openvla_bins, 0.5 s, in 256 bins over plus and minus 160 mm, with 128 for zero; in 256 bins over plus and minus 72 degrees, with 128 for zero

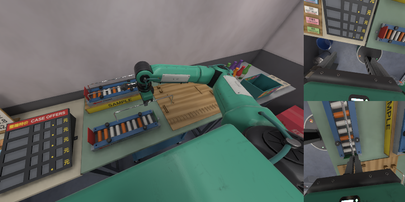R -37 12 580, -1 62 79, -36 -73 57, 5. L -494 159 260, 0 64 77, 93 -29 24, 110. Base. Head -22 50. Camera 1475, 0 -64 -77

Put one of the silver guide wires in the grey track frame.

65 190 87 128 128 128 1 128 128 128 128 128 128 255 128 128 128 128 128
